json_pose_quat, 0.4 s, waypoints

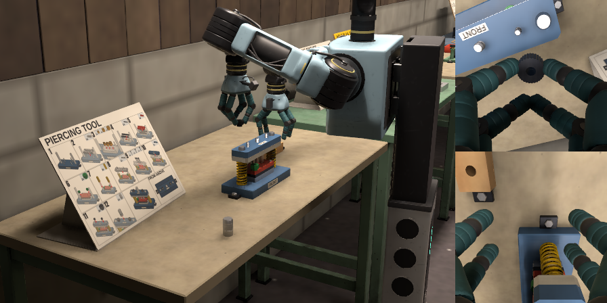R 362 -239 119, 0 1 -100, -99 16 0, 66, tips 19 -41 131, 19 41 131, -19 41 131, -19 -41 131. L 409 -11 217, 1 0 -100, 51 86 1, 18, tips 19 17 130, 19 -17 131, -19 -6 126, -19 5 126. Base. Camera -237 1608 665, 37 -88 -30, -92 -38 -1
{"right": {"position": [0.362, -0.239, 0.119], "rotation": [0.003, -0.647, 0.763, 0.001], "gripper": 0.066, "thumb": [0.019, -0.041, 0.131], "index": [0.019, 0.041, 0.131], "middle": [-0.019, 0.041, 0.131], "ring": [-0.019, -0.041, 0.131]}, "left": {"position": [0.409, -0.011, 0.217], "rotation": [0.006, 0.264, 0.965, 0.004], "gripper": 0.018, "thumb": [0.019, 0.017, 0.130], "index": [0.019, -0.017, 0.131], "middle": [-0.019, -0.006, 0.126], "ring": [-0.019, 0.005, 0.126]}, "base": [0.000, 0.000, 0.000]}

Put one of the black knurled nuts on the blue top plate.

{"right": {"position": [0.363, -0.239, 0.119], "gripper": 0.067, "index": [0.019, 0.042, 0.131], "middle": [-0.019, 0.042, 0.131], "ring": [-0.019, -0.042, 0.131]}, "left": {"position": [0.388, -0.015, 0.187], "rotation": [-0.002, 0.185, 0.983, -0.001], "gripper": 0.003, "thumb": [0.019, 0.001, 0.124], "index": [0.019, 0.009, 0.118], "middle": [-0.019, 0.005, 0.120], "ring": [-0.019, -0.006, 0.120]}}
